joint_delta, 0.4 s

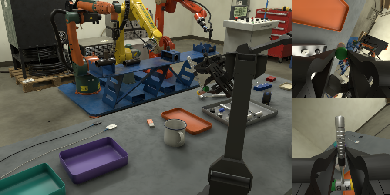R joints 36 28 85 111 40 96, 495 3 227, 28 95 -9, 76 -28 -59, 15. L joints 64 20 88 -53 47 9, 407 29 165, 75 -21 -63, 67 19 72, 23. Camera -165 997 582, 64 -66 -39, -72 -70 1

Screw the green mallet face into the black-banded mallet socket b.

R497500500502500501490 L504505496477506009490
